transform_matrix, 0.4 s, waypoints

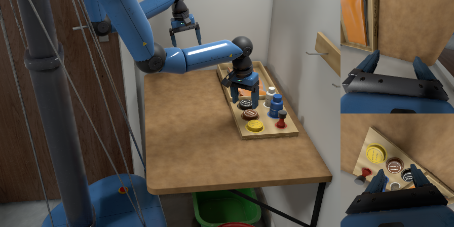R 553 -138 89, 14 4 -99, -63 78 -6, 71. L 437 235 174, 17 -3 -98, -97 15 -18, 93. Base. Camera 32 -1314 862, 17 82 -54, 97 -22 -4
right matrix: -0.767 -0.626 0.142 0.553 -0.627 0.778 0.041 -0.138 -0.136 -0.057 -0.989 0.089; gripper: 0.071
left matrix: -0.158 -0.972 0.174 0.437 -0.987 0.155 -0.032 0.235 0.004 -0.177 -0.984 0.174; gripper: 0.093
base: 0.000 0.000 0.000

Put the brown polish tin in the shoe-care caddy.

right matrix: -0.866 -0.398 0.302 0.527 -0.406 0.913 0.040 -0.133 -0.292 -0.088 -0.952 0.117; gripper: 0.078
left matrix: -0.158 -0.972 0.174 0.437 -0.987 0.155 -0.031 0.235 0.003 -0.177 -0.984 0.174
